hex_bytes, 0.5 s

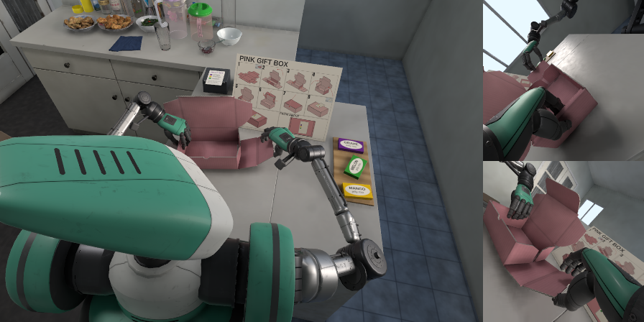R 118 780 729, -24 89 39, -50 -46 73, 47, tips 14 15 124, 21 77 125, 4 76 125, -13 77 122, -28 79 109. L -215 819 764, 15 99 0, -95 14 28, 3, tips 16 -36 124, 21 -56 126, 5 -53 125, -12 -48 121, -27 -55 109. Base. Camera 1672, 2 76 64, 100 -2 0

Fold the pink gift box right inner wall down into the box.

B18B8C70B8E99AC4778DD80580D8008008008008008008008008008008008008007E379C80962E86A7FFFFF8008008008008008007FB7E8816800800800800800800800800800
